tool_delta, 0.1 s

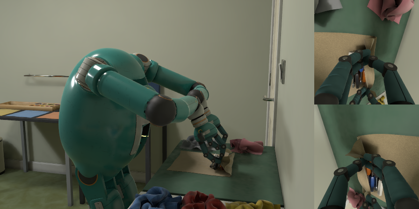R 231 433 1258, 45 88 -14, -85 47 24, 0, tips 0 -8 146, 12 1 146, -12 3 147. L 268 430 1400, 47 87 -13, 84 -49 -24, 0, tips 0 1 143, 12 1 145, -12 3 144. Base. Camera 1299, 0 17 98, 100 1 0

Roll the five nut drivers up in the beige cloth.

R500510498504499500501t500523487i500484492m500483491 L500490499496500500501t500486491i500513493m500510495 B500500500
